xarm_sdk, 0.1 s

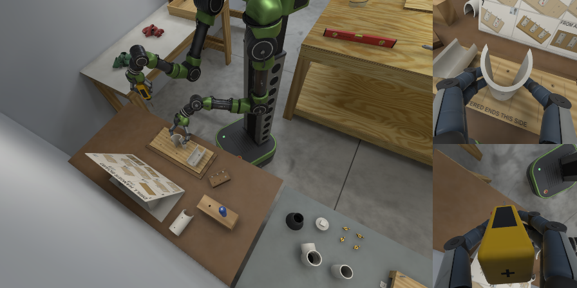R 587 -150 1094, -1 0 -100, -92 39 1, 35, tips 0 -25 144, 12 27 146, -12 27 146. L 548 144 935, 58 55 -60, 69 -73 -1, 54, tips 0 35 145, 12 -36 146, -12 -36 147. Base. Camera 565 839 1907, -16 -49 -86, -87 49 -11
right.set_servo_cartesian([586.7, -149.9, 1093.6, 179.4, -0.2, -113.0])
right.set_gripper_position(238)
right.move_thumb(0.0, -25.5, 144.1)
right.move_index(11.5, 26.7, 146.0)
right.move_middle(-11.5, 27.0, 146.3)
left.set_servo_cartesian([548.0, 143.8, 934.7, -179.5, -53.1, 42.9])
left.set_gripper_position(365)
left.move_thumb(0.0, 35.2, 144.9)
left.move_index(11.5, -36.1, 146.5)
left.move_middle(-11.5, -35.9, 146.7)
base.move(0.0, 0.0, 0.0)

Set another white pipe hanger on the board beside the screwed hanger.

right.set_servo_cartesian([586.5, -149.8, 1094.7, 179.4, -0.3, -113.0])
right.set_gripper_position(136)
right.move_thumb(0.0, 5.9, 130.9)
right.move_index(11.5, -3.9, 133.2)
right.move_middle(-11.5, -0.9, 135.9)
left.set_servo_cartesian([548.0, 144.2, 934.7, -179.6, -53.2, 42.9])
left.set_gripper_position(266)
left.move_thumb(0.0, 26.2, 143.9)
left.move_index(11.5, -28.1, 145.5)
left.move_middle(-11.5, -27.9, 144.7)
